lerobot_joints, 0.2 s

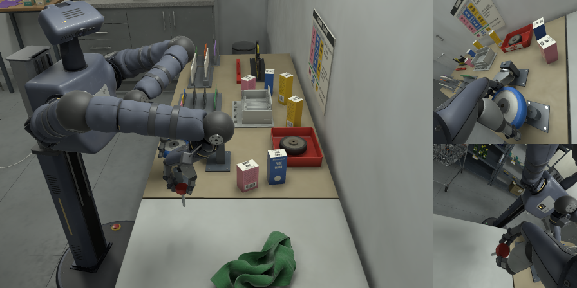R joints 127 33 -145 60 149 -115 -152, 508 -350 184, 0 1 -100, -96 29 0, 25, tips 15 25 124, 24 65 126, 7 66 125, -10 43 56, -22 42 51. L joints 110 -10 -95 95 94 -113 154, 399 -81 117, 0 0 -100, -59 -80 0, 95, tips 15 10 124, 21 -100 125, 4 -101 125, -13 -97 122, -28 -95 107. Torso joints 631. Base. Camera 776 -1053 801, -20 81 -55, 98 22 -3
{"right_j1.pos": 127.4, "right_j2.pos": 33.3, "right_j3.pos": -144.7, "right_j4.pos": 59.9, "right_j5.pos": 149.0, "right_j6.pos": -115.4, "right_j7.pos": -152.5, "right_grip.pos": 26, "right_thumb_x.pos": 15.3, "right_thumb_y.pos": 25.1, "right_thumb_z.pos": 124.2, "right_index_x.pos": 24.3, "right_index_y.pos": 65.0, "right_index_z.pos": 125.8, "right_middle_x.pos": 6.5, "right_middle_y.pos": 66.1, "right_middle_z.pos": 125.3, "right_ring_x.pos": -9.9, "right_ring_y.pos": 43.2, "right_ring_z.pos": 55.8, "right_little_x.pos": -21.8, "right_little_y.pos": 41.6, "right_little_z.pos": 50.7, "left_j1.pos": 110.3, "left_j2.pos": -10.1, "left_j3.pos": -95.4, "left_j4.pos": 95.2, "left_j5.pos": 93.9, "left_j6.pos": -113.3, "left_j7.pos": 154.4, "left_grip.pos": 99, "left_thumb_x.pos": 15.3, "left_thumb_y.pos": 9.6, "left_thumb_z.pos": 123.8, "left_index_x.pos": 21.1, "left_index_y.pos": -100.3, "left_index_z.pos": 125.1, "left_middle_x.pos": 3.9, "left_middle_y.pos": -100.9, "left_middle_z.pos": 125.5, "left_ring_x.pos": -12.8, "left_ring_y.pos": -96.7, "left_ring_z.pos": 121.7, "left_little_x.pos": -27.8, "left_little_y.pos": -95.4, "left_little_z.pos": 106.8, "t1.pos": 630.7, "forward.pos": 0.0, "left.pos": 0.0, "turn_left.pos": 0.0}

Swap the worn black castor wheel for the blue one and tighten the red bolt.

{"right_j1.pos": 127.5, "right_j2.pos": 33.4, "right_j3.pos": -144.7, "right_j4.pos": 60.1, "right_j5.pos": 149.0, "right_j6.pos": -115.3, "right_j7.pos": -152.4, "right_grip.pos": 11, "right_thumb_x.pos": 17.9, "right_thumb_y.pos": 47.1, "right_thumb_z.pos": 117.4, "right_index_x.pos": 21.6, "right_index_y.pos": 51.3, "right_index_z.pos": 121.7, "right_middle_x.pos": 6.1, "right_middle_y.pos": 56.8, "right_middle_z.pos": 121.4, "right_ring_x.pos": -10.2, "right_ring_y.pos": 42.6, "right_ring_z.pos": 56.0, "right_little_x.pos": -21.5, "right_little_y.pos": 41.7, "right_little_z.pos": 50.6, "left_j1.pos": 113.8, "left_j2.pos": -5.3, "left_j3.pos": -96.2, "left_j4.pos": 103.9, "left_j5.pos": 98.1, "left_j6.pos": -111.4, "left_j7.pos": 158.0, "left_grip.pos": 83, "left_thumb_x.pos": 16.0, "left_thumb_y.pos": -13.4, "left_thumb_z.pos": 127.6, "left_index_x.pos": 20.4, "left_index_y.pos": -85.7, "left_index_z.pos": 127.4, "left_middle_x.pos": 4.0, "left_middle_y.pos": -95.3, "left_middle_z.pos": 126.0, "left_ring_x.pos": -12.5, "left_ring_y.pos": -94.3, "left_ring_z.pos": 122.0, "left_little_x.pos": -27.8, "left_little_y.pos": -95.5, "left_little_z.pos": 107.2, "t1.pos": 630.8, "forward.pos": 0.1, "left.pos": 0.0, "turn_left.pos": 0.0}
